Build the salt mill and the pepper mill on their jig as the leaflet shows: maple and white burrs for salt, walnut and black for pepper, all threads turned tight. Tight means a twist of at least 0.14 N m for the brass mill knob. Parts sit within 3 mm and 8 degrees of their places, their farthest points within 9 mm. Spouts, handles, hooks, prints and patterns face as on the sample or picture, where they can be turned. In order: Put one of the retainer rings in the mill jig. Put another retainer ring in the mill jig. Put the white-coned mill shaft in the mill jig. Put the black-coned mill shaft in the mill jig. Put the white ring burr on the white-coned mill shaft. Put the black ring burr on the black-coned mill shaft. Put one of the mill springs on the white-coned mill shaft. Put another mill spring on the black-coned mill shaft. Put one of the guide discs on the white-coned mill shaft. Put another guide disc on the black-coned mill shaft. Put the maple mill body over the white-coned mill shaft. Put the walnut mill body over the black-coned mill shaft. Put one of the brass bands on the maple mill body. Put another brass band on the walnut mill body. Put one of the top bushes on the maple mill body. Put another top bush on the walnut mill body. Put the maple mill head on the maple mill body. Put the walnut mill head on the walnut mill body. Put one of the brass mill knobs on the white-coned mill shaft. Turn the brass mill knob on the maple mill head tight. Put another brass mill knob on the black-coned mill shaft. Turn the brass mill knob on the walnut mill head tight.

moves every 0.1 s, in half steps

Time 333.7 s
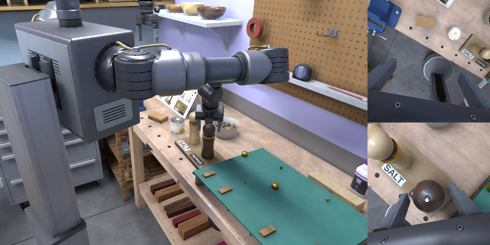C528 R528647513505593537599500486071e561559445 L458572594500600500572500430110e398496574

R500480473494502501500
R512468447486504502500
R530468430478504503500
R563486435474506505500e509464467
R589512454474506505500
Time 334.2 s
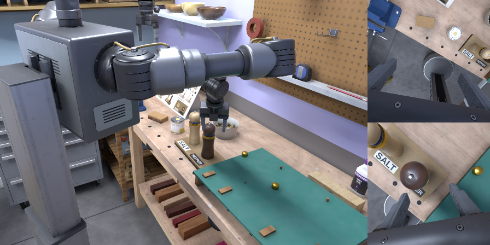C528 R533642502504597525599500483071e563551439 L457572594500600500572500430110e398496574

R606538479476506505500
R604548498480504503500
R598554506483504502500
R590552507486504502500
R572548504489504502500
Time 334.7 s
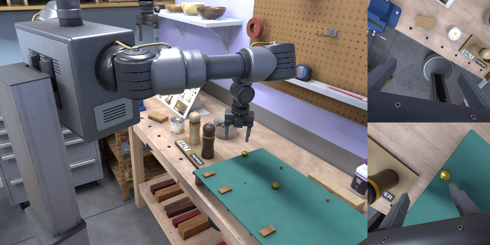C528 R557653500501600509598500479071e563555440 L458572594500600500572500430110e398495574

R554542501489502502500
R533532499489502502500
R518524499490502500500
R506512502
R502504501
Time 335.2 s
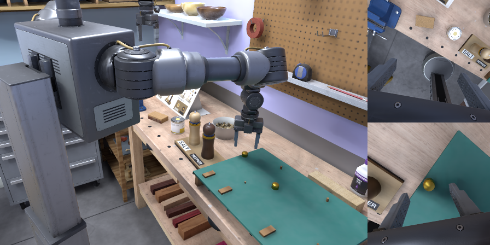C528 R565660500500600500597500477071e560560447 L458572594500600500572500430110e398495574

R498500499500500500500
hold
hold
R502514501500500500471
R502528501
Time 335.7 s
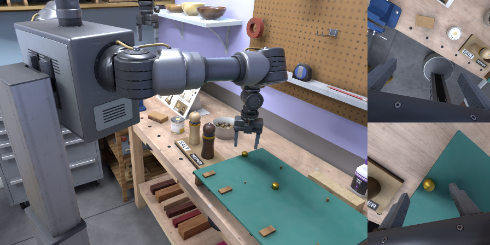C528 R565661500500600500597500477071e560560447 L458572594500600500572500430110e398495574

R500542500
R501542498
R501536498
R501526498
hold
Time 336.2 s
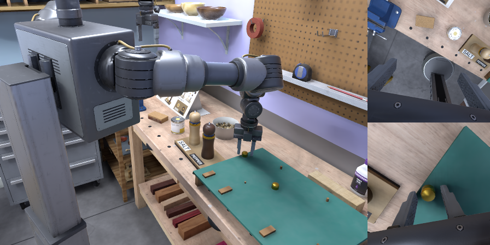C528 R566670500500600500597500477042e559566449 L458572594500600500572500430110e398495574

hold
R499500502
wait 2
R500498500500500500460
R500498500500500500460
R500498500500500500460
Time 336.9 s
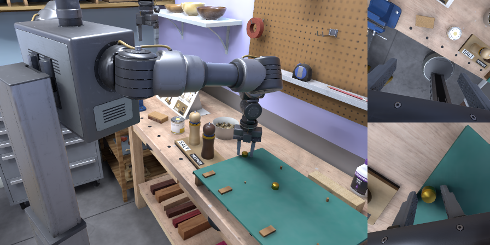C528 R565670500500600500597500477039e559567449 L458572594500600500572500430110e398495574

R500500500500500500461
hold
hold
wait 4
R497490500500492500500
R496480502500484500500
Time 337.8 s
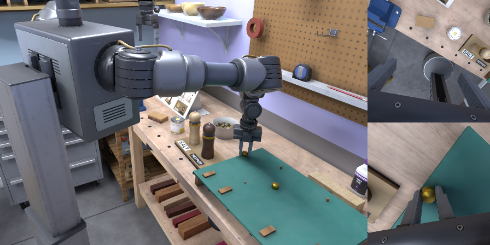C528 R565669500500600500598500480024e559566449 L458572594500600500572500430110e398495574

R488464509500472500500
R477454518500464500500
R463438530500458500500
R451430539498458499500e486442532
R440420547498460499500e483436540
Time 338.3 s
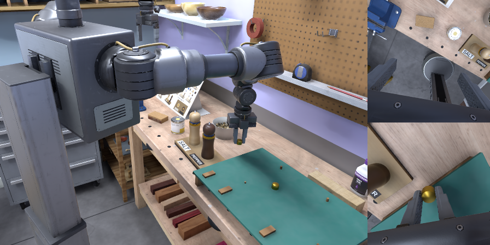C528 R558656506501600500599499511024e558557452 L458572594500600500572500430110e398496574

R433416553499462502500e477434545
R431414556499466502500e471440546 Le500498500
R431418556499466502500e467444548
R433426550500464500500e465448544
R437424551500460500500
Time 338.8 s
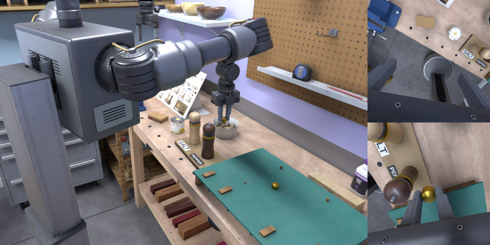C528 R542637519500600500592500540024e551542463 L458572594500600500572500430110e398496574

R437428548500458500500
R437430548500458500500
R439434549500458500500
R441442546500458500500
R445454544500458500500
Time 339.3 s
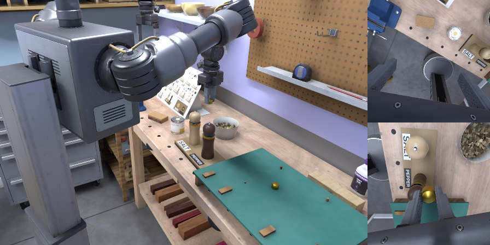C528 R527621530500600500572500570024e540530473 L457572594500600500572500430110e398496574

R450466540500458500500
R457482535500458500500
R462494531500458500500
R465508527500458500500
R472520524500458500500
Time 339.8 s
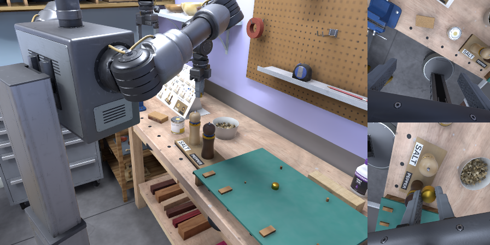C528 R517619539501600500543500590024e530527481 L457572594500600500572500430110e398496574

R477536518500458500500
R482546514500458500500
R487556510502460501500
R494560505502464501500
R496550502500474500500
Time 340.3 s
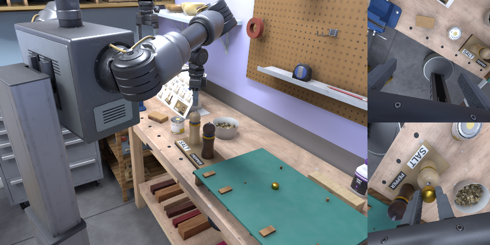C528 R514631541500600500511500599024e527533486 L457572594500600500572500430110e398496574

R497534500500484500500
R500514500500492500500
hold
hold
hold
R500506500
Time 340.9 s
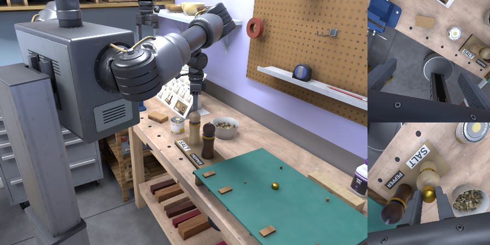C528 R514634541500600500506500600024e526536487 L457572594500600500572500430110e398496574

R500512500
R498516499
R501514498
R501512498
R500510500
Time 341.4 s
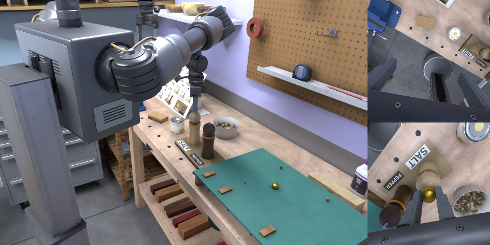C528 R514637541500600500506500600024e526538488 L458572594500600500572500430110e398496574

R500506500
hold
R500504500
hold
hold
R500504500500546500500
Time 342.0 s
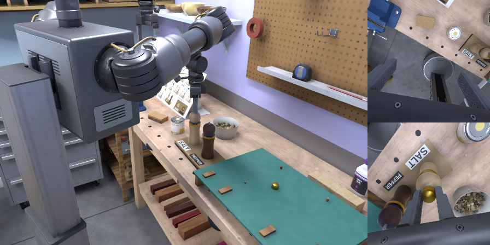C528 R514638541500600500506500600024e526538488 L457572594500600500572500430110e398496574

R500504500500592500500
R500504500500620500500
R500504500500624500500
R500504500500626500500
R501504498500624500500
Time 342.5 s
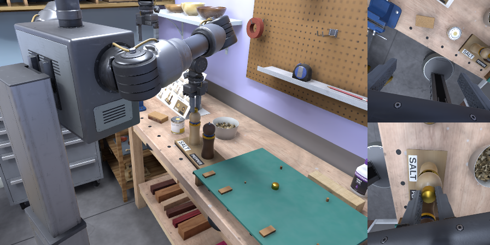C528 R514638541500600500581500558024e529545487 L458572594500600500572500430110e398496574

R501504498500624500500e508516496
R500504500500626500500e504508498
R500504500500624500500e500500500
R500504500500624500500e500502500
R500504500500624500500e500502500
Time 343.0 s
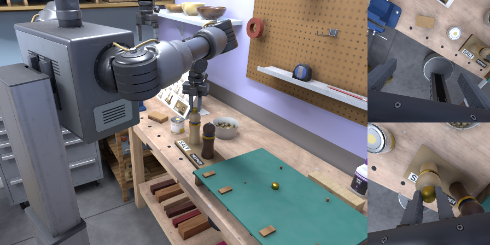C528 R514638541500600500596500471024e530547487 L457572594500600500572500430110e398496574

R500504500500626500500e500500500
R500504500500626500500e500498500
R500504500500626500500e500500500
R500504500500626500500e500500500
R500504500500624500500e499508502
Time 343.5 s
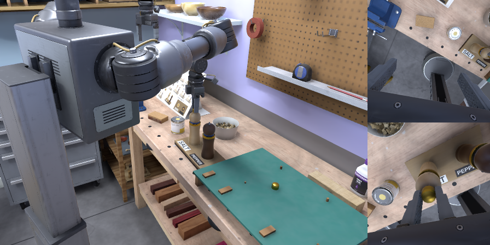C528 R514638541500600500513500401024e530546487 L457572594500600500572500430110e398496574

R500504500500624500500e499506502
R500504500500624500500e500500500
R500504500502624501500e500504500
R500504500502624501500e500504500
R500504500500624500500e504506498
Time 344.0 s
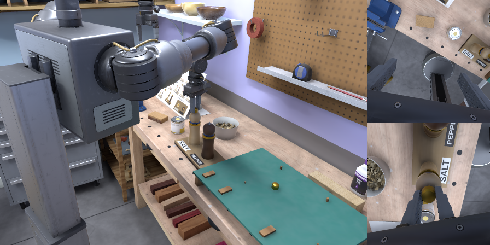C528 R514638541500600500422500437024e530547487 L457572594500600500572500430110e398496574

R500504500500626500500e500502500
R500504500500626500500e500502500
R500504500500626500500e500504500
R500504500500626500500
R500504500500618500500e504508498
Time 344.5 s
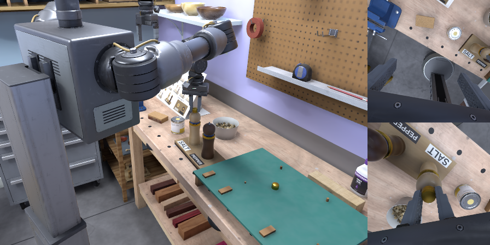C528 R514638541500600500406500535024e530548487 L457572594500600500572500430110e398496573

R500504500500578500500
R500502500500536500500
hold
hold
hold
R500504500500500500513
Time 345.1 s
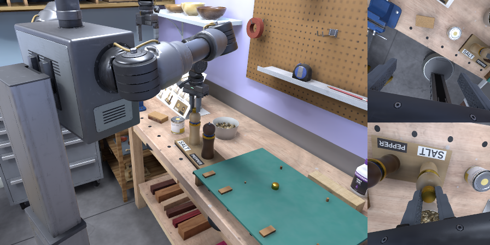C528 R514638541500600500424500565024e530548487 L457572594500600500572500430110e398496573

hold
hold
hold
hold
hold
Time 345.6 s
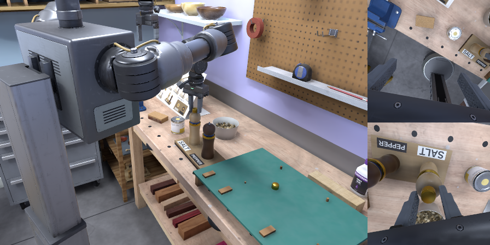C528 R514639541500600500424500565037e530548487 L458572594500600500572500430110e398496573

hold
hold
R500498500500456500500
R500500500500412500500e493474502
R500498500500384500500
R500498500500384500500
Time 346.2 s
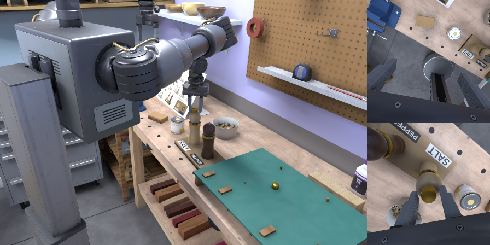C528 R514639541500600500401500515037e529545487 L458572594500600500572500430110e398496574

R498498499500384500500
R498500499500384500500e488470503
R500500500500384500500
R500500500500382500500
R500498500500382500500
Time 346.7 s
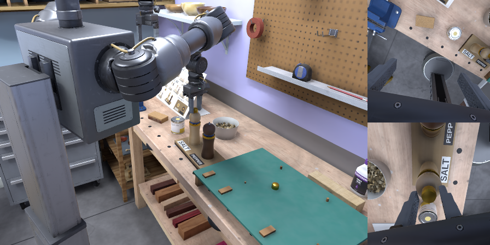C528 R514639541500600500432500426037e526538488 L458572594500600500572500430110e398496573

R500498500500382500500e493486502
R500498500500382500500e496494502
R500500500500384500500e503504500
R501502498500382500500e504506498
R500500500500384500500
